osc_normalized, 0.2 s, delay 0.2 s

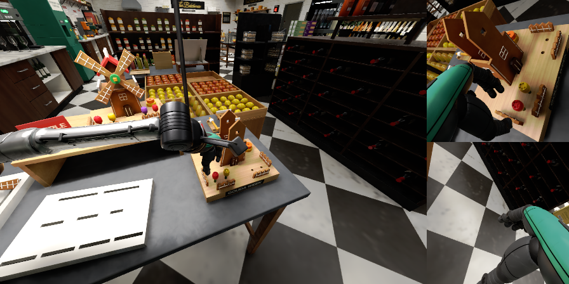R 278 -488 293, 1 0 -100, 78 -62 0, 96, tips 15 -12 123, 21 106 124, 4 106 125, -13 107 122, -28 104 102. L 452 -29 127, 1 -2 -100, -89 45 -2, 42, tips 15 -18 124, 24 -75 126, 6 -75 125, -10 -40 66, -22 -40 59. Base. Head -4 30. Camera 164 -8 449, 77 -7 -63, -8 -100 1

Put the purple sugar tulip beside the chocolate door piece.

[0.000, 0.000, 0.000, 0.000, 0.000, 0.000, -1.00, 0.000, 0.000, 0.000, 0.000, 0.000, 0.000, 0.000, 0.000, 0.000, 0.000, 0.000, 0.000, 0.000, 0.000, 0.000, -0.034, 0.325, 0.111, -0.003, 0.002, 0.128, 0.13, 0.000, 0.000, 0.000, 0.000, 0.000, 0.000, 0.000, 0.000, 0.000, 0.000, 0.000, 0.000, 0.000, 0.000, 0.000, 0.000, 0.000, 0.000, 0.000, 0.000]
